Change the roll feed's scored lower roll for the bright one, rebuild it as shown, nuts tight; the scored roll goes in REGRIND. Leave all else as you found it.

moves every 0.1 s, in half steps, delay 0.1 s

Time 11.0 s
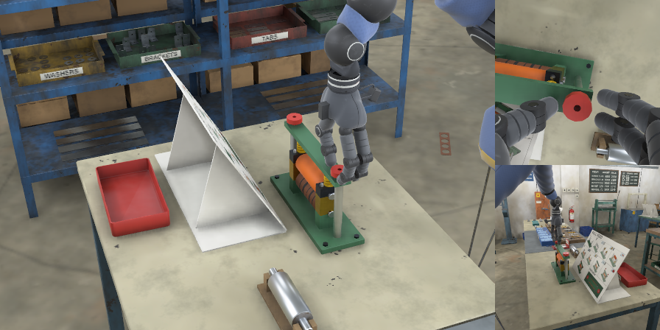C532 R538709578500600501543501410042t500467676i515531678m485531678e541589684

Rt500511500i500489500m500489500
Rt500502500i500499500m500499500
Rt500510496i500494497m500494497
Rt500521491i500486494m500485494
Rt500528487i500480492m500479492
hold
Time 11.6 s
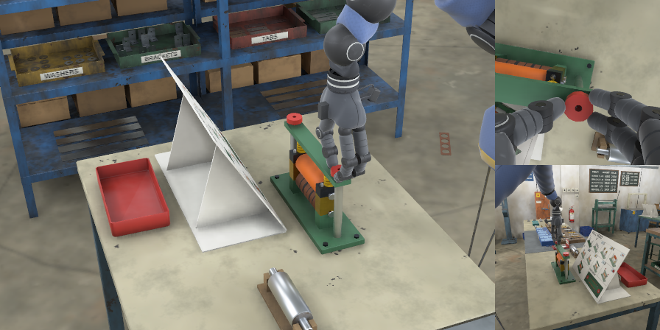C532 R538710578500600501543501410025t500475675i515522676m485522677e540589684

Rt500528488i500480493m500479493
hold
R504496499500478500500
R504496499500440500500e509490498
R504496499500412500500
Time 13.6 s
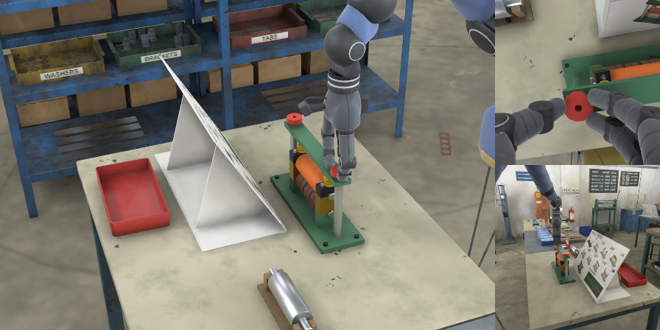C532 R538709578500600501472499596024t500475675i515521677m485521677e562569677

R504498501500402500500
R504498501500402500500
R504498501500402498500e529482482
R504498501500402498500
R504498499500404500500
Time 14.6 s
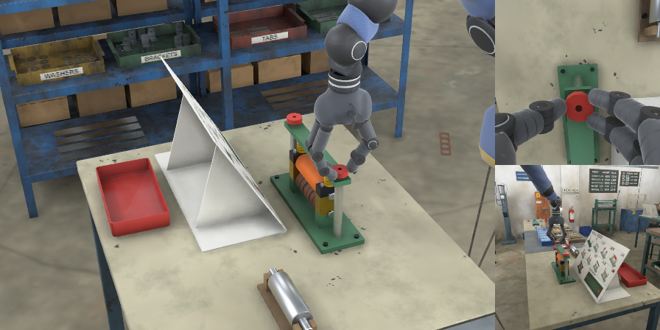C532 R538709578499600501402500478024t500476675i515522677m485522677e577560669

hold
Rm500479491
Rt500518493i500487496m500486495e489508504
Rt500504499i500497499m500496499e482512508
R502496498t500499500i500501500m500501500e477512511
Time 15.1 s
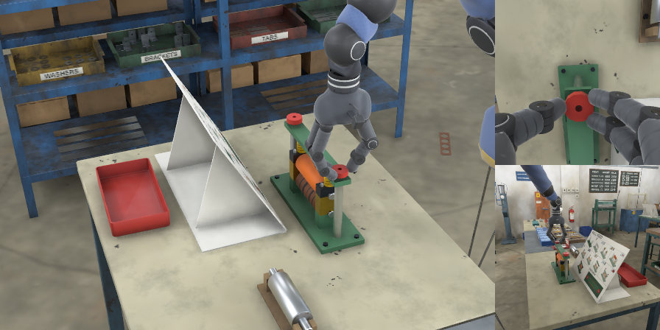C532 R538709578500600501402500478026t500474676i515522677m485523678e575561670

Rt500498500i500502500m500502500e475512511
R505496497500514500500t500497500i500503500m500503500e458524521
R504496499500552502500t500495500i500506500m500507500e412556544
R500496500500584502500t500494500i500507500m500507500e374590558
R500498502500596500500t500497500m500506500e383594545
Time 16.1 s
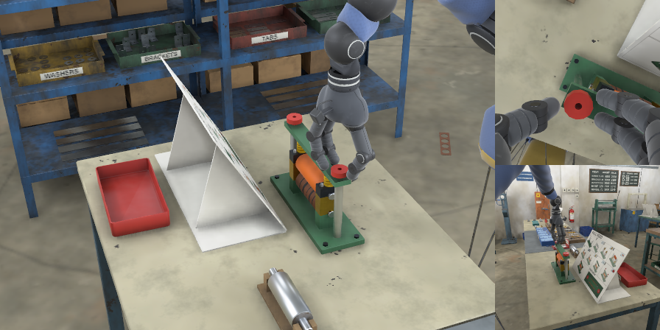C532 R538709578500600501460499592042t500467676i515531677m485532678e545584684

R500500500500596502500
R502496498500596500500t500499500
R504496499500596500500e481522502
R504498499502596500500
R504498499502594500500
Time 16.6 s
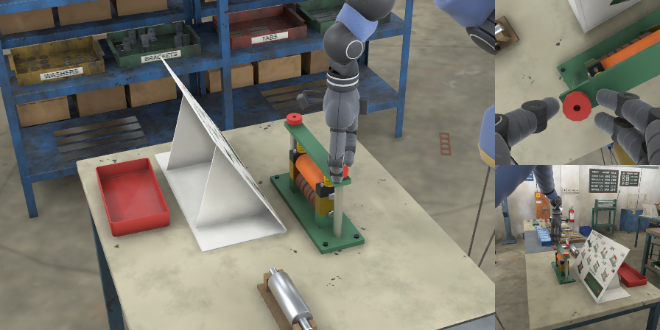C532 R539709578500600501541499591042t500467676i515531677m485532678e540590685

R502500500500590500500e483520502
R502500500500586502500e496504501
R502498498500588502500
R502496498500592500500e487518501
R502498500500594500500
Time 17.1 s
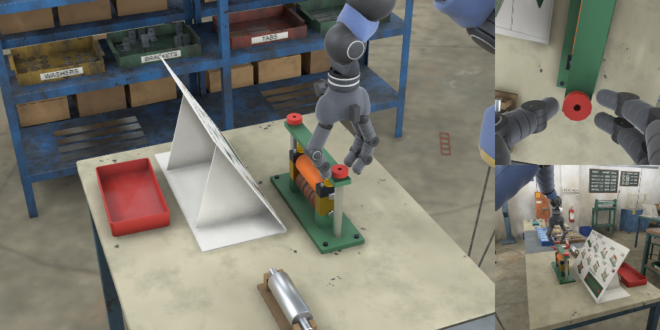C532 R538709578500600501596500528043t500467676i515531677m485532678e537594685

R502498498500594500500
R502498498500596500500e484522498
R504498499502596500500
R504498499502596500500e486520499
R502500498500596500500
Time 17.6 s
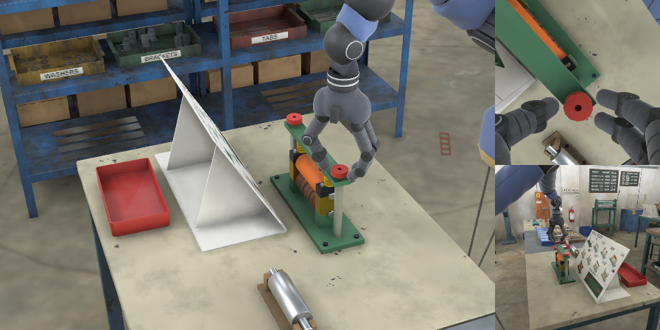C532 R538709578500600501581501441043t500467676i515531677m485532678e533599685

R502498500500596502500e485522503
R502498500500596502500
R502498498500594500500e485520501
R502498500500596500500
R504498499500596500500e487520501
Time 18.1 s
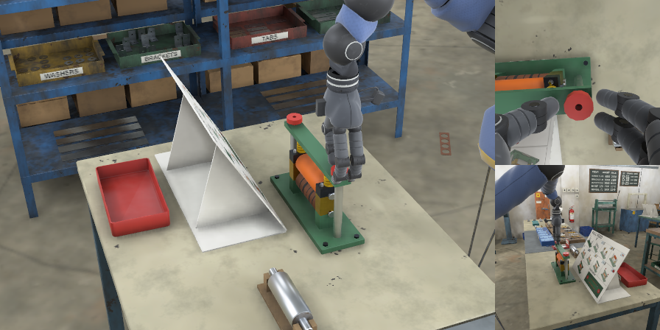C532 R538709578500600501502501400043t500467676i515531677m485532678e529604686

R504498499500594500500
R502498498500592500500e504494499
R502498498500582500500e510482500
R504496499500550502500
hold
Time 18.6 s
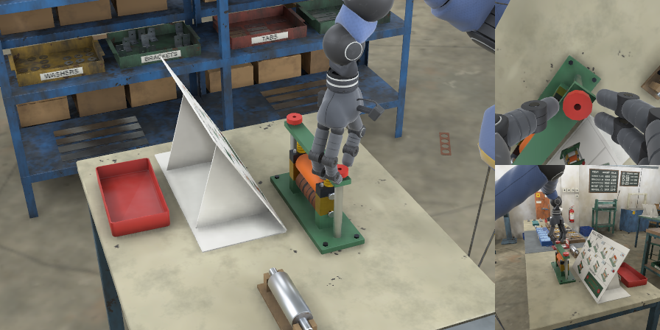C532 R539709578500600501433501425043t500467676i515531677m485532678e530603686

R502498500500502500500
hold
Rt500503500i500497500m500496500
R504498499t500511500i500489500m500488500e504494499
R504500499e508486500
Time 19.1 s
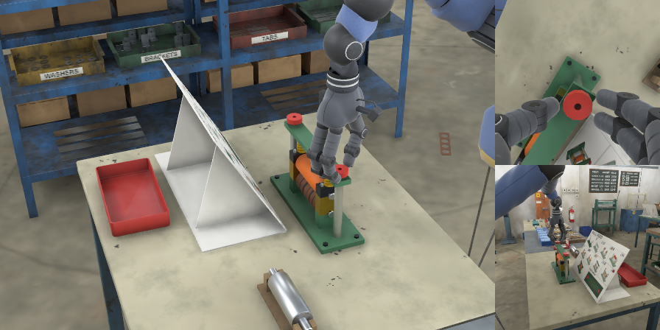C532 R538709578500600501433501426035t500470676i515528677m485528678e530603686

Rt500500501i500501500m500499500e506492499
R502498498500494500500t500506497i500498498m500497498e506492501
R502498498500462500500t500517493i500488496m500488495e515480499
R502498498500430500500t500528487i500479493m500480492
R502496498500412500500e515482499
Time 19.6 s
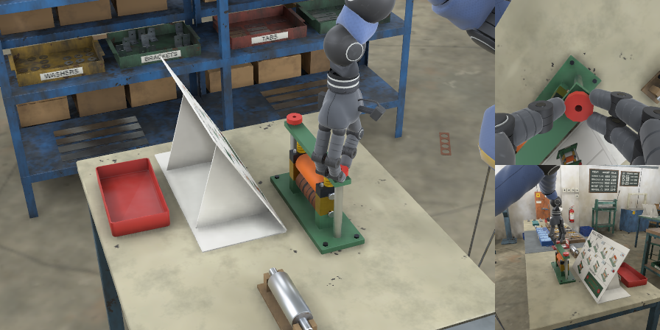C532 R539710578500600501463501407024t500475675i515522676m485521677e534598685

R502496498500406500500t500528487i500480493m500480492
R503496497500404500500t500528488e515480497
R502496498500404500500
R505496497500404500500m500480493
R504496499500408500500
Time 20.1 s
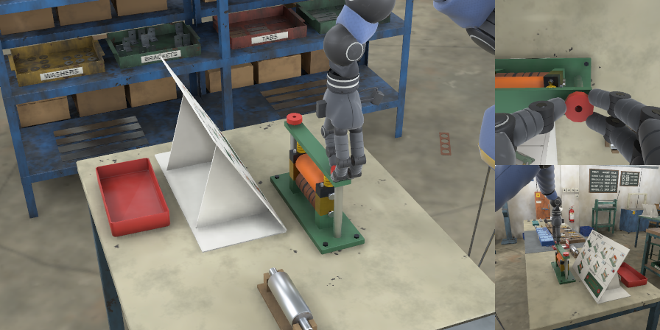C532 R538710578500600501543501410024t500475675i515522676m485521676e538593685

R504496499500410500500
R504496499500408500500
R506496499502406500500
R506496499502404500500e516480491
R506496499500404500500
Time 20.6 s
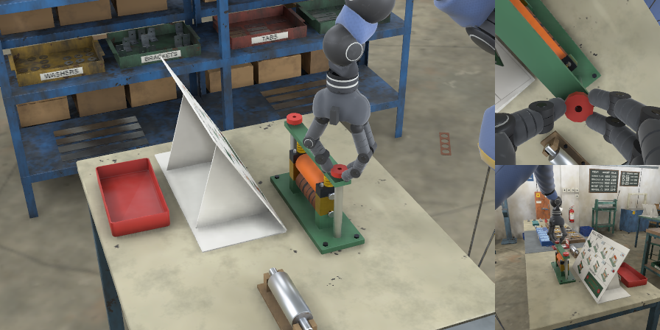C532 R538710578500600501597500476024t500475675i515521677m485521677e541589684

R506496499500404500500e519480496
R506496499500404500500
R506496499500404500500e520478494
R506496501500404500500
R506496501500404500500e520480492
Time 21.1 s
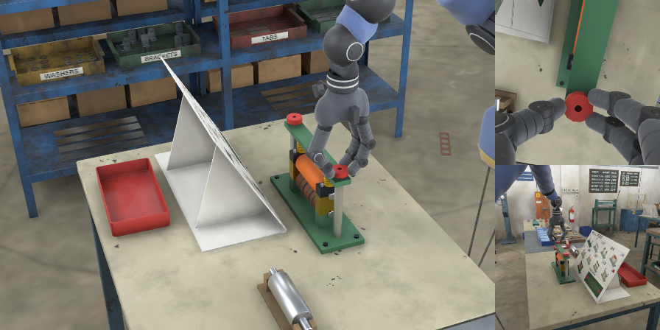C532 R538710578500600501572499569024t500475675i515521677m485521677e547583683

R506496501500404500500
R506496501500404500500e520480492
R504496501500404500500
R504498501500404500500e523480491
R504498501500404500500
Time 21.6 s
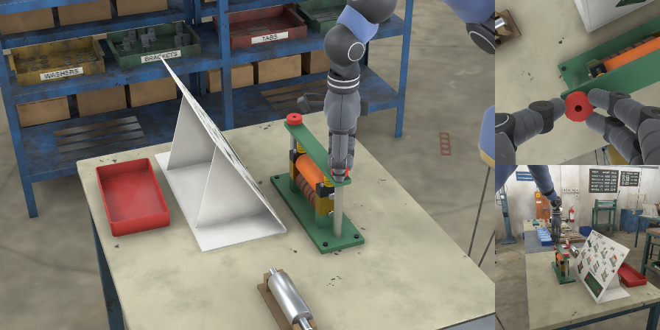C532 R538709578500600501489499599024t500475675i515522677m485521677e553576680

R504496501500404500500e523480489
R504498501500404500500
R504498501500404500500e525480487
R504496501500404498500
R504498501500402498500e526482485
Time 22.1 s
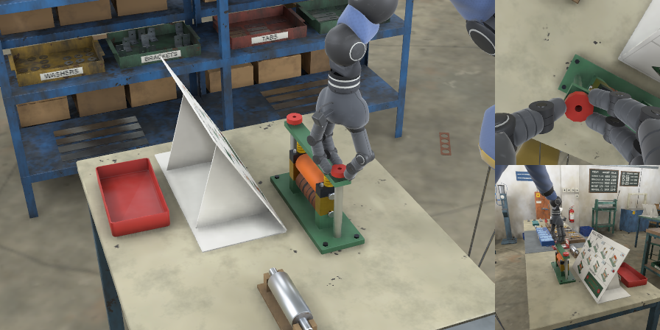C532 R538709578500600501414499552023t500476675i515522677m485521677e561570677

R504498499498400500500
R504498499498400500500e528482484
R502498498500406500500
R502498498500442500500
hold
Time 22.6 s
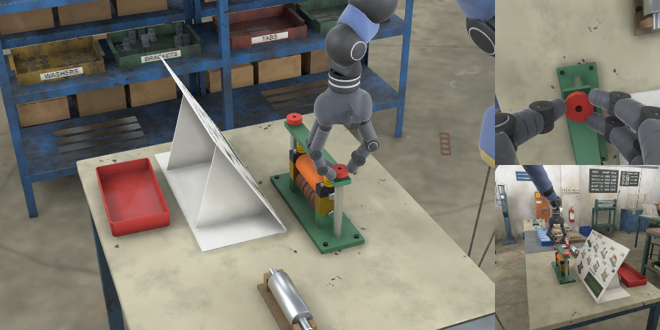C532 R538709578499600501402499482023t500476675i515522677m485521677e569565673

R502498498500498498500
hold
hold
Rt500521492i500484495m500485495e489506502
R503496497t500507498i500495499m500495499e482512506
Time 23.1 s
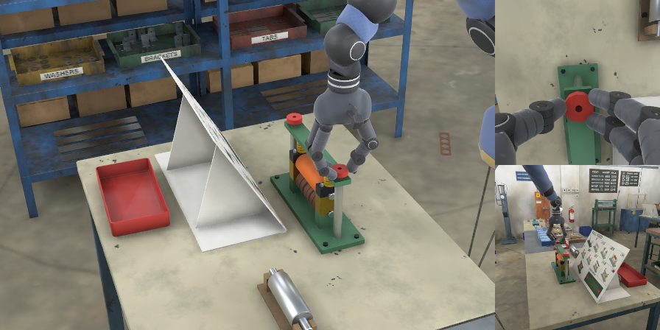C532 R538709578500600501402500481024t500475676i515522677m485521677e568565674

R503494497500500500500t500499500i500501500m500501500e477516511
R504494499500506500500t500498500i500502500m500502500e468522515
R505496497500540500500t500498500i500503500m500503500e427552533
R502496498500578500500t500497500i500504500m500503500e389586545
R500498502500596500500t500495500i500506500m500506499e406580534
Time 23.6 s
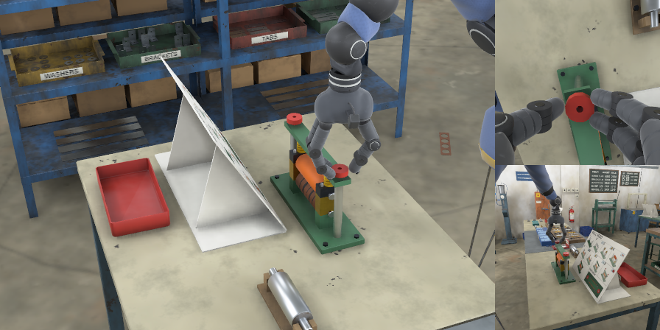C532 R539709578500600500402500519033t500471676i515526677m485526678e553576681

R500498502502598500500m500506499
R504496499502598502500m500505500
R507496497502598502500i500502501m500502501
R502498498500596500500t500499501
R500500500500596500500e476526505
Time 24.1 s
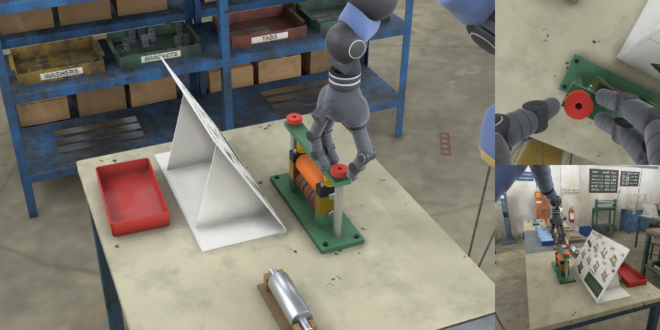C532 R539709578500600501449499586042t500468676i515531678m485532678e543586684

R500500500500596500500
R504498499500596500500
R502498500502596500500e484522500
R502498498502590502500
R504498499500586502500e488516499
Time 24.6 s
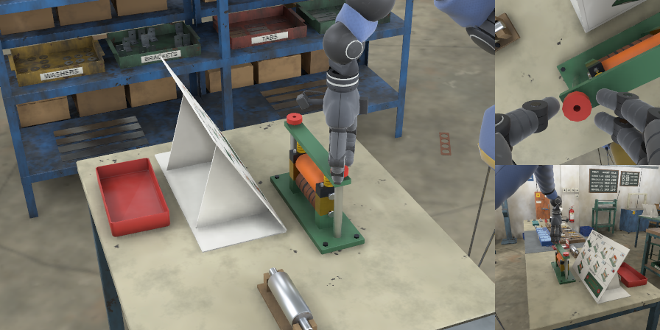C532 R539709578500600501544499590042t500467677i515531678m485532678e539592685

R504498499500588500500e494506501
R502498500500592500500
R502498498500594500500e485518501
R502498500500596500500
R502498498500596500500
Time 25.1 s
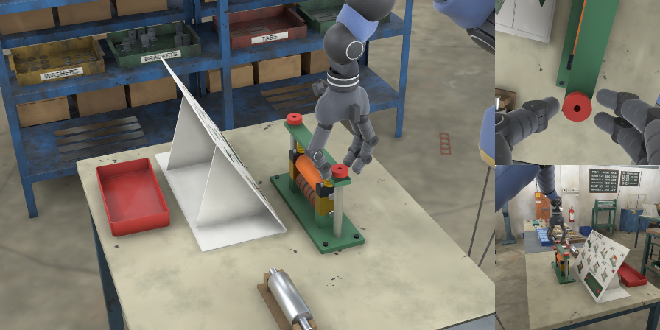C532 R539709578500600501595500531042t500467677i515531678m485532678e536595686

R502500500502596500500e484522498
R504498499502596500500
R504498499500596502500
R502498498500596502500e485522503
R502498500500596500500
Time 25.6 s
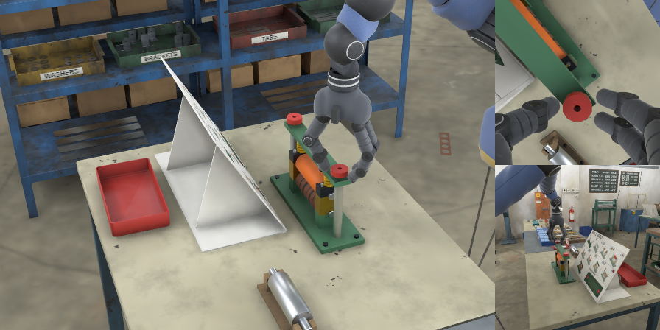C532 R538709578500600501582501443042t500467677i515531678m485532678e532601686

R502498498500596500500e486520499
R502498498500596500500
R504498499500596500500e488518499
R502498500500594500500
R502498500500592500500e494510499
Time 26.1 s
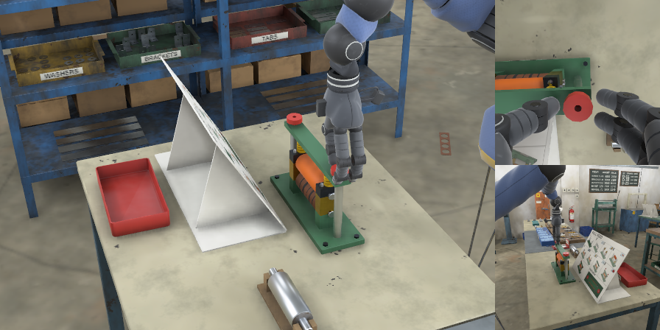C532 R538709578500600501496501400042t500467677i515531678m485532678e529605686

R502498498500590500500e509486498
R505496497500590502500
R504496499500592502500e494510501
R502500500500566500500
R502498500500528500500
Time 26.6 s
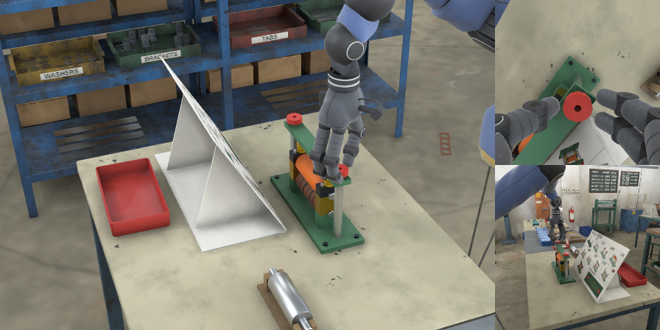C532 R539709578500600501432501427042t500467677i515531678m485532678e529605686

hold
hold
R502498498
Rt500502500i500498500m500498500
Rt500511500i500489500m500490500e504496501
Rt500512500i500488500m500488500e510486500
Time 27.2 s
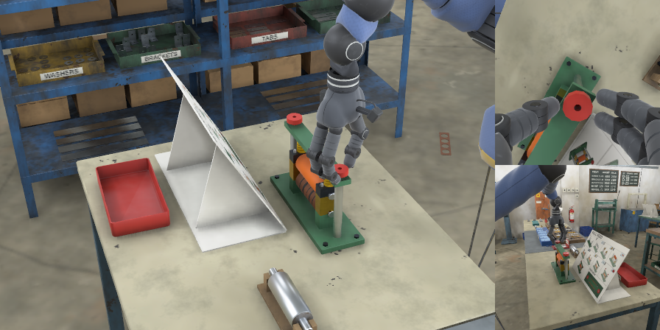C532 R538710578500600501430501428036t500470677i515529678m485529678e529604686

Rt500506498i500495499m500495499
Rt500513494i500493496m500493496
Rt500524489i500484493m500486494
Rt500529487i500480492m500482493
Rm500484494
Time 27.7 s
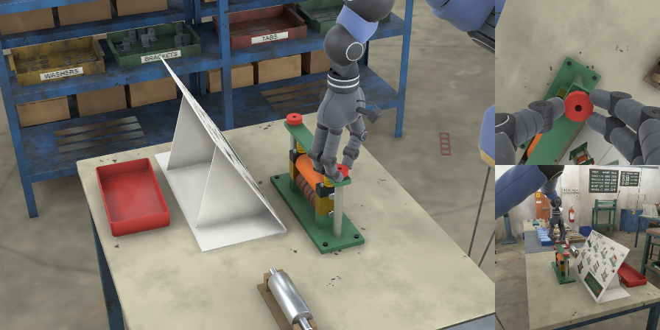C532 R539710578500600501430501428024t500475676i515522677m485521676e530603686

Rt500530487i500478492m500482494
R501496496500474500500e513480499
R501494496500436500500
R503494497500414500500i500479492e516478500
R502496498500406500500
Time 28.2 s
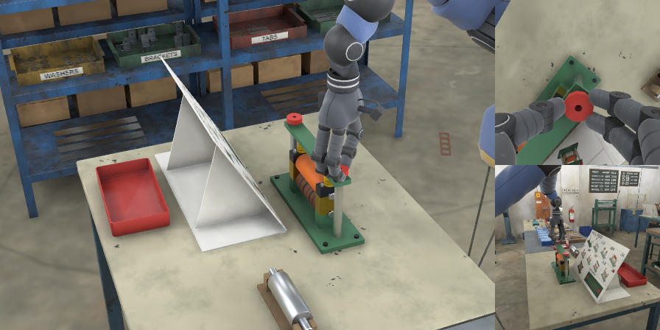C532 R538710578500600501463501407024t500475676i515522677m485520677e533598685

R503496497500404500500e515482499
R503496497500402500500
R505494497500402500500e513482497
R504496499500406500500
R505496497500412500500
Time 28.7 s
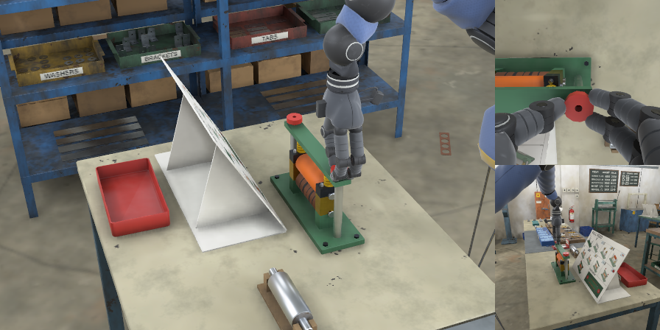C532 R538710578500600501543501410024t500475676i515522677m485520677e537593685

R504496499502412500500
R504496499502408500500
R506496499500404500500
R506496499500402500500e513484497
R506496499500404500500
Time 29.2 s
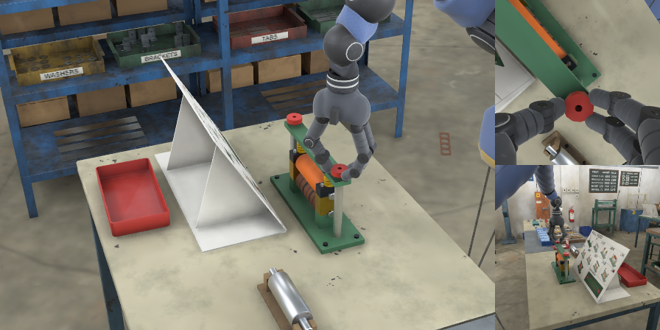C532 R538710578500600501599500484024t500475676i515522677m485521677e540589684

R506496499502404500500e518480494
R506496501502402500500
R506496501500402500500e520478494
R504496501500404500500
R504496501500404500500e520480492
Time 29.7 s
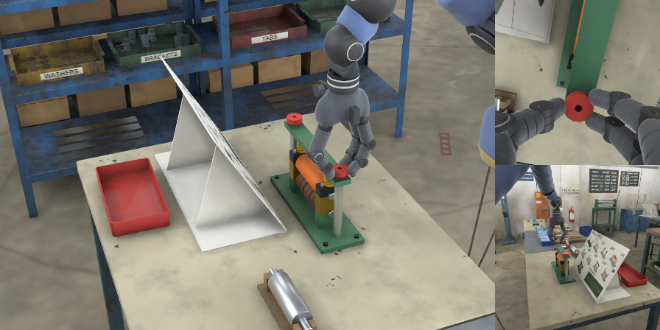C532 R538709578500600501573500569024t500475676i515522677m485521677e546583683

R504496501500402500500
R504496501500402500500e522480493
R503496503500404500500
R504496501500404500500e523480491
R502496500500404500500
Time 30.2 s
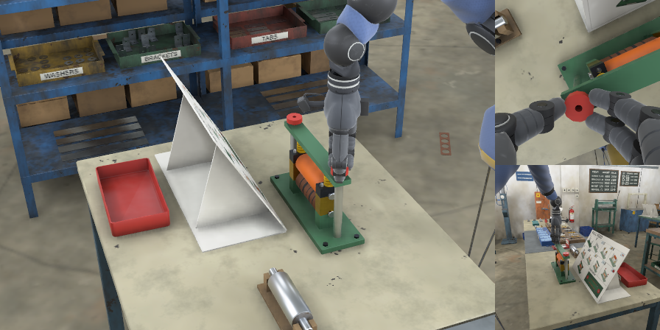C532 R539709578500600501489499599024t500475676i515522677m485521677e552577681

R502496500500404500500e523480489
R502496500500404500500
R502496500500402500500e525478489
R502496500498402500500
R502496498498404500500e527480488
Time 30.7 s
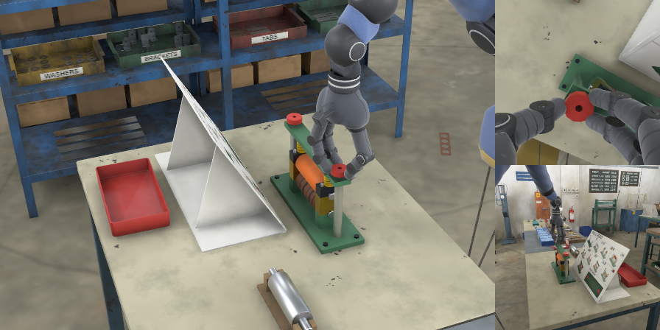C532 R539709578500600501414499551024t500476676i515522677m485521677e560571678

R502496498500404500500
R502496498500404500500
R503498497500422500500
R503498497500460500500
hold
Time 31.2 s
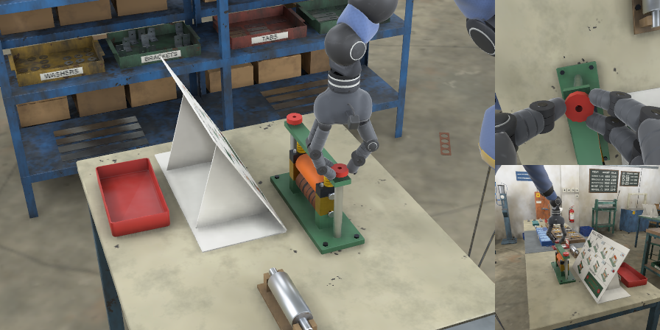C532 R538709579499600501402500481024t500476676i515522677m485521677e567566674

hold
R503496497t500523490i500482493m500485494
R503494497t500509497i500493498m500494498e484512509
Rt500499500i500501500m500501500e484512509
R503494497498508500500t500498500i500502500m500502500
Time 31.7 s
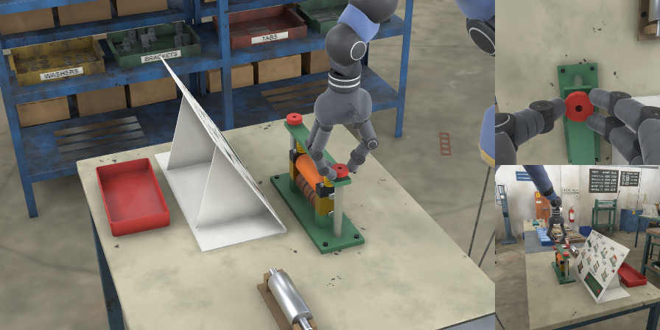C532 R538709579499600501402500480025t500475676i515523677m485521677e565567675

R503494497500542500500t500498500i500503500m500503500
R503496497500578500500t500497500i500504500m500504500
R502498498500594500500t500494500i500506500m500507500e467524511
R502498502500598500500i500505500m500507500
R504496499500596500500t500497500m500505501
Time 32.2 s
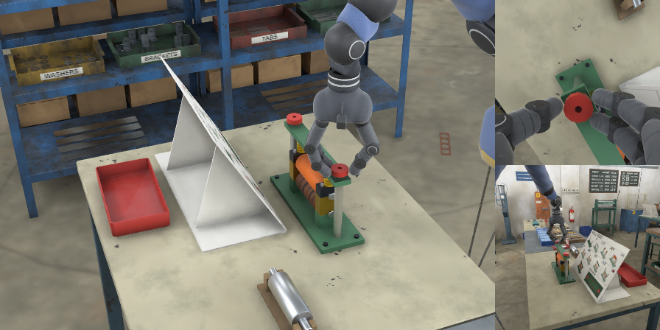C532 R538709578500600501408500538038t500468676i515528678m485528677e559572679

R504498499500596500500i500502501e470524508
R502498498502596502500
R502498498502596502500i500501500
R502498500500596500500
R502498500500596500500e474526508
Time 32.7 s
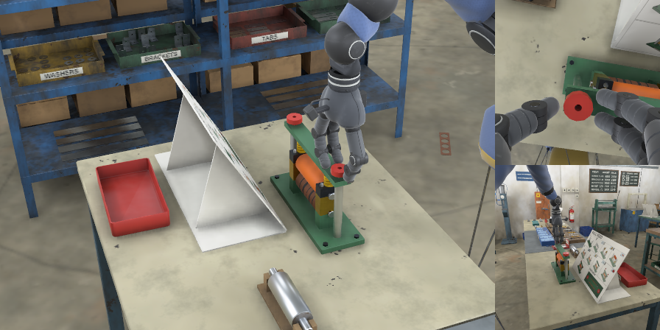C532 R538709578500600501475499597043t500467676i515531678m485532678e551579682

R502500498500596500500
R502498498500596502500e476524505
R502498498502596500500
R504498499502596500500
R502498498500598500500e478524505
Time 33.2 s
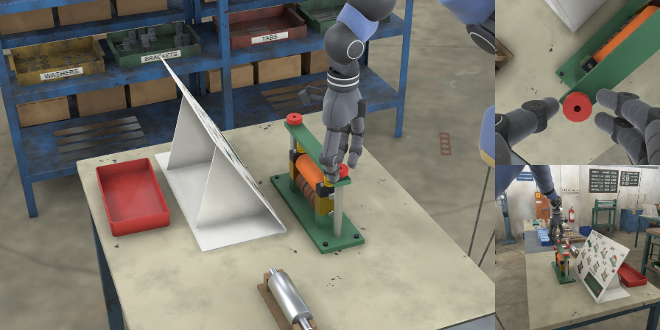C532 R538709578500600501569499573043t500467676i515531678m485532678e544585683

R502498500500598502500
R504496501500596502500
R504498499500596500500e479524501
R502500498502596500500
R502498498502596500500
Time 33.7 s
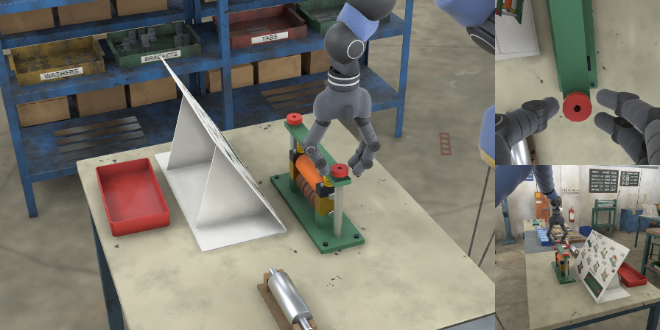C532 R538709578500600501599500489043t500467676i515531678m485532678e539590684

R502498500500596500500e481526504
R502498500500596500500
R504498501500596500500e483522502
R502498498500596502500
R502498498500596502500
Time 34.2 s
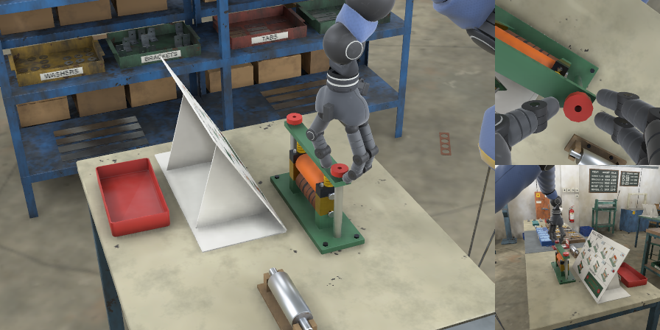C532 R538709578500600501559501419043t500467676i515531678m485532678e535596686

R504498499500596500500e484522500
R502500500500596500500
R502498498500596500500e485520501
R502498498500596500500
R502498498500596500500
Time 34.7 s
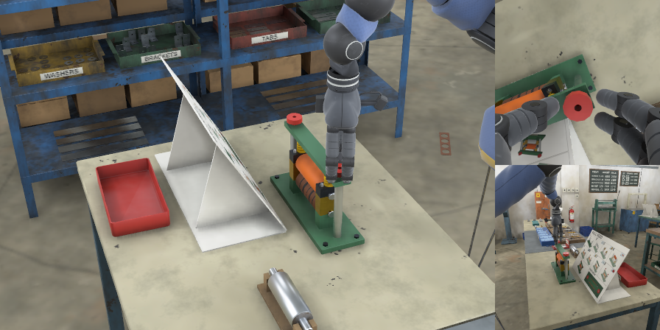C532 R538709578500600501471501404043t500467676i515531678m485532678e531602686

R502498498500586500500e487518501
R504498499500548500500
hold
hold
hold
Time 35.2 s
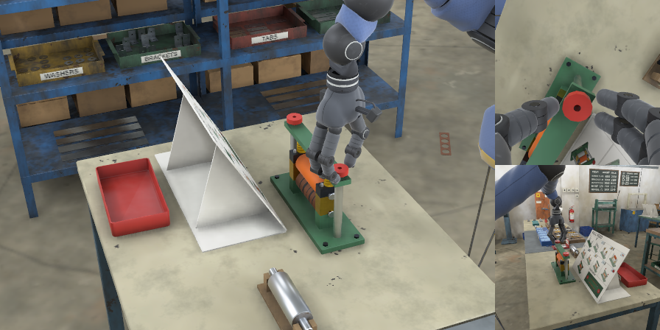C532 R539709578500600501429501429043t500467676i515531678m485532678e530603686

Rt500506500i500495500m500494500
R502498500t500512500i500489500m500488500e506494501
Rt500512500i500489500m500488500e510488500
Rt500503499i500498499m500497499
Rt500512495i500494497m500494497
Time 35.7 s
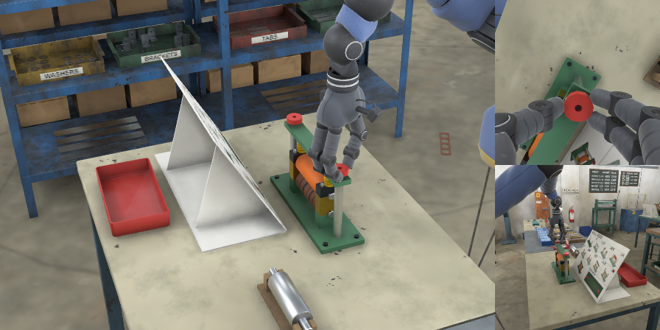C532 R539709578500600501429501429028t500473677i515524678m485523678e531601686

Rt500523489i500484493m500486493
Rt500528487i500481492m500482492
Rm500484493
R500494498500490502500t500529487i500479493m500481493e506488499
R500494498500456502500e517474498
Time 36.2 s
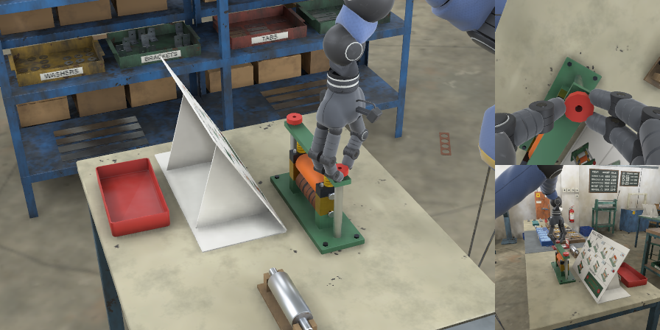C532 R539710578500600501435501424024t500475676i515522677m485521676e532600686

R501494496500424500500
R501494496500410500500e515482499
R502494498500404500500
R503494497500402500500e515480497
R503494497500402500500
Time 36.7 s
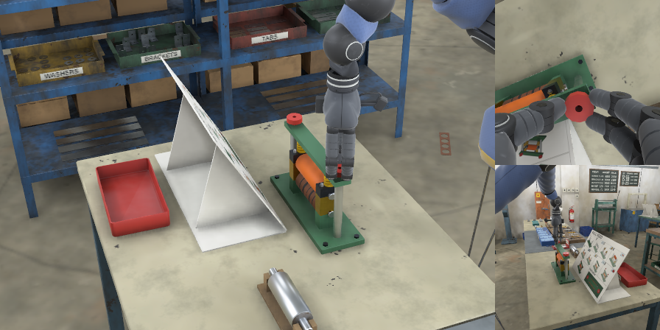C532 R538709578500600501507501400024t500475676i515522677m485521677e536594685

R505494497500404500500
R504494499500408500500
R504494499500412500500
R504494499500410500500
R506494499500404500500e515484495
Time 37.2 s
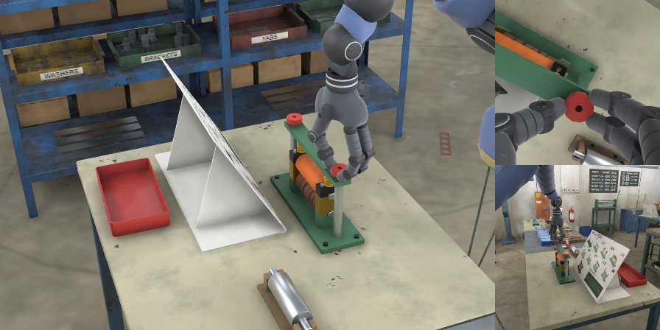C532 R538709578501600501586500448024t500475676i515523677m485521677e539591685

R506494499500402500500
R506494499500402500500e518478494
R506494501500402502500
R506496501500402502500e520478494
R506496501500402500500
